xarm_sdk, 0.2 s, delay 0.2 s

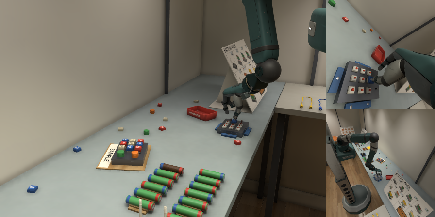R 371 -246 57, 6 -23 -97, 87 -47 17, 13, tips 15 27 125, 15 66 126, 7 43 74. Base. Camera 163 833 426, 39 -87 -31, -91 -41 1
arm.set_servo_cartesian([370.7, -245.7, 56.6, 170.1, 9.9, 59.8])
arm.set_gripper_position(114)
arm.move_thumb(14.7, 26.9, 125.0)
arm.move_index(14.7, 66.1, 125.7)
arm.move_middle(6.7, 43.5, 74.0)
base.move(0.0, 0.0, 0.0)

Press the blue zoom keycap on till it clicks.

arm.set_servo_cartesian([370.4, -244.9, 48.0, 170.1, 9.9, 59.8])
arm.set_gripper_position(113)
arm.move_thumb(14.8, 26.9, 125.0)
arm.move_index(14.5, 65.2, 125.8)
arm.move_middle(6.6, 43.6, 73.5)
